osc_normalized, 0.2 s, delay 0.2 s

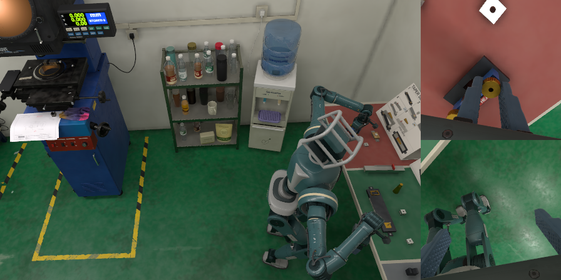R 243 -332 212, 0 1 -100, -21 -98 -1, 110. L 314 496 53, -1 1 -100, -70 -72 0, 22. Base. Camera -226 -1044 1654, -18 61 -77, 97 24 -3

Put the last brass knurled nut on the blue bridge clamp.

[0.000, 0.000, 0.000, 0.000, 0.000, 0.000, -1.00, -0.004, -0.003, 0.000, 0.001, 0.011, -0.661, 0.74, 0.000, 0.000, 0.000]
